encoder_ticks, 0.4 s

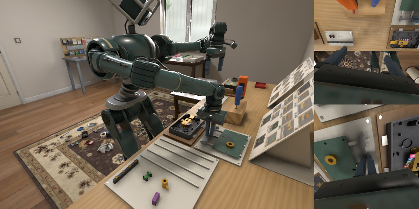R joints 88 12 -109 75 -87 71 -29, 505 -36 22, 0 0 -100, -100 -2 0, 7. L joints 89 55 -68 113 -81 110 -132, 401 237 246, -1 0 -100, -22 -98 0, 110. Torso joints 379. Base. Camera 699 -649 454, -57 71 -42, 79 61 -3
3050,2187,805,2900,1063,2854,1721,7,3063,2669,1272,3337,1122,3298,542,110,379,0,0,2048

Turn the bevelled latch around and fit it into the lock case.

3066,2193,813,2912,1071,2868,1724,0,3063,2669,1272,3338,1122,3298,542,110,379,0,0,2048
